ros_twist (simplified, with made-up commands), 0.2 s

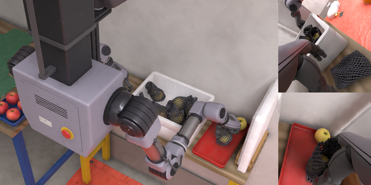R 549 -388 58, 0 0 -100, 85 -53 0, 69, tips 15 5 125, 24 89 125, 5 88 125, -11 40 66, -27 38 59. L 497 144 102, 26 -2 -97, 6 100 0, 82, tips 15 2 124, 25 -95 126, 5 -95 126, -11 -40 66, -27 -38 59. Base. Camera -654 -622 1376, 63 36 -69, 52 -85 3

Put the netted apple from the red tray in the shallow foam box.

right_twist: {linear: {x: 0.001, y: 0.000, z: 0.017}, angular: {x: 0.00, y: 0.00, z: 0.00}}
right_gripper: {position: 0.064}
right_thumb: {thumb_x: -0.001, thumb_y: 0.017, thumb_z: 0.000}
right_index: {index_x: 0.001, index_y: -0.007, index_z: -0.001}
right_middle: {middle_x: 0.000, middle_y: -0.009, middle_z: 0.000}
right_ring: {ring_x: 0.000, ring_y: 0.000, ring_z: 0.000}
right_little: {little_x: 0.001, little_y: 0.000, little_z: -0.005}
left_twist: {linear: {x: 0.000, y: 0.000, z: 0.000}, angular: {x: 0.00, y: 0.00, z: 0.00}}
left_gripper: {position: 0.082}
left_thumb: {thumb_x: 0.000, thumb_y: 0.000, thumb_z: 0.000}
left_index: {index_x: 0.000, index_y: 0.000, index_z: 0.000}
left_middle: {middle_x: 0.000, middle_y: 0.000, middle_z: 0.000}
left_ring: {ring_x: 0.000, ring_y: 0.000, ring_z: 0.000}
left_little: {little_x: 0.000, little_y: 0.000, little_z: 0.000}
cmd_vel: {linear: {x: 0.000, y: 0.000}, angular: {z: 0.00}}
